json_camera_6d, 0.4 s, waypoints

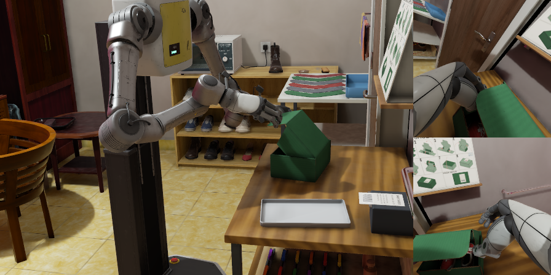R 207 -63 1688, 62 51 60, 69 1 -72, 55, tips 13 15 134, 25 86 135, 6 86 136, -12 86 131. L 341 -44 1900, 67 58 -46, -64 15 -75, 0, tips 17 -40 134, 25 -55 136, 6 -57 134, -11 -53 131. Base. Camera 673, -5 -95 -30
{"right": {"position": [0.207, -0.063, 1.688], "rotation": [0.375, -0.859, 0.349, 0.691, 0.008, -0.723], "gripper": 0.055, "thumb": [0.013, 0.015, 0.134], "index": [0.025, 0.086, 0.135], "middle": [0.006, 0.086, 0.136], "ring": [-0.012, 0.086, 0.131]}, "left": {"position": [0.341, -0.044, 1.900], "rotation": [0.369, -0.798, -0.476, -0.641, 0.152, -0.752], "gripper": 0.000, "thumb": [0.017, -0.040, 0.134], "index": [0.025, -0.055, 0.136], "middle": [0.006, -0.057, 0.134], "ring": [-0.011, -0.053, 0.131]}, "base": [0.000, 0.000, 0.000]}

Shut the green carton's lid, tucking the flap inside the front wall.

{"right": {"position": [0.214, -0.084, 1.692], "rotation": [0.252, -0.761, 0.598, 0.802, -0.181, -0.569], "gripper": 0.055, "thumb": [0.013, 0.015, 0.134], "index": [0.025, 0.086, 0.135], "middle": [0.006, 0.086, 0.136], "ring": [-0.012, 0.086, 0.131]}, "left": {"position": [0.342, -0.043, 1.900], "rotation": [0.372, -0.796, -0.478, -0.642, 0.151, -0.751], "gripper": 0.000, "thumb": [0.017, -0.054, 0.130], "index": [0.024, -0.048, 0.133], "middle": [0.006, -0.056, 0.133], "ring": [-0.011, -0.052, 0.130]}, "base": [0.000, 0.000, 0.000]}
